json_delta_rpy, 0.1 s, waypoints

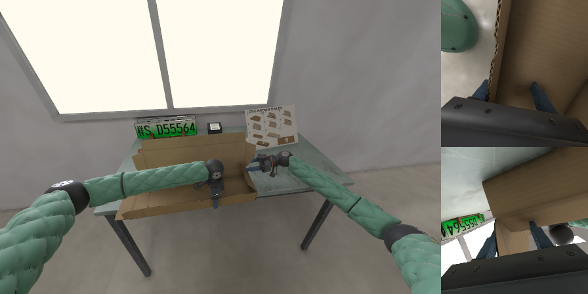R 806 -252 962, 12 97 -22, -99 14 5, 61. L 676 -58 873, 4 1 -100, 100 4 4, 71. Base. Camera 149 -16 1536, 83 -11 -55, -14 -99 0

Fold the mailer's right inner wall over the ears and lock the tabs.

{"right": {"position": {"x": 0.7, "y": 12.4, "z": -26.8}, "rotation": {"roll": -9.1, "pitch": -1.6, "yaw": -2.2}, "grip": 0.63}, "left": {"position": {"x": 0.5, "y": -0.4, "z": -9.6}, "rotation": {"roll": -0.1, "pitch": 2.3, "yaw": -0.3}, "grip": 0.62}, "base": {"forward": -0.1, "left": 0.0, "turn_left": 0.0}}
